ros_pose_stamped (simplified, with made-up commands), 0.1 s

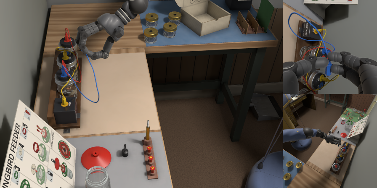R 971 -472 223, 84 3 -54, 54 -18 82, 0, tips 0 -15 158, 15 4 159, -15 12 160. Camera 1262 559 953, -34 -67 -66, -89 45 1
pose: {position: {x: 0.9707, y: -0.4720, z: 0.2229}, orientation: {x: 0.672, y: 0.566, z: 0.376, w: 0.296}}
gripper: {position: 0.0002}
thumb: {thumb_x: 0.0000, thumb_y: -0.0145, thumb_z: 0.1584}
index: {index_x: 0.0152, index_y: 0.0039, index_z: 0.1588}
middle: {middle_x: -0.0152, middle_y: 0.0125, middle_z: 0.1602}

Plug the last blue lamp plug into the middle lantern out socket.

pose: {position: {x: 0.9770, y: -0.5107, z: 0.2269}, orientation: {x: 0.738, y: 0.386, z: 0.499, w: 0.240}}
gripper: {position: 0.0000}
thumb: {thumb_x: 0.0000, thumb_y: -0.0094, thumb_z: 0.1557}
index: {index_x: 0.0152, index_y: 0.0015, index_z: 0.1575}
middle: {middle_x: -0.0152, middle_y: 0.0072, middle_z: 0.1578}
